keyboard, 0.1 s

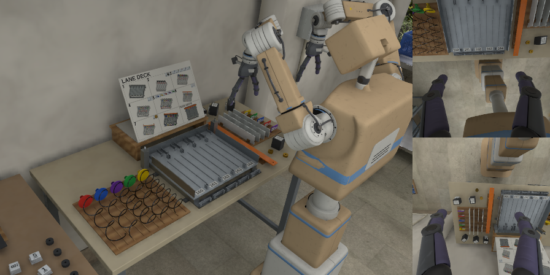R 498 643 1523, 0 100 0, -73 0 -68, 126, tips 0 -74 146, 0 74 147. L 209 675 1328, 0 100 0, 73 1 68, 126, tips 0 75 146, 0 -74 147. Base. Camera 1105, 5 55 83, 100 -9 0

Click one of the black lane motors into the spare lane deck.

R> a1 L> a1 B 2 -5 0.1
